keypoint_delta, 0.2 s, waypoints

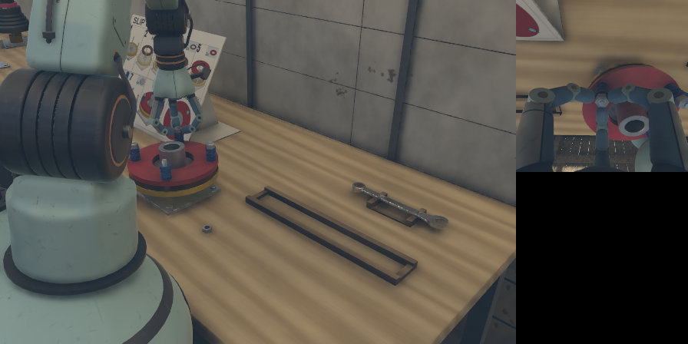R -181 438 988, 0 100 0, 27 0 -96, 21, tips 0 -20 132, 16 9 133, -15 9 132. Base. Camera 544, 0 48 88, 100 0 0

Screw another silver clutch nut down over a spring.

R500500500497500504502500496t500499500i502501500m499501500 B500500500
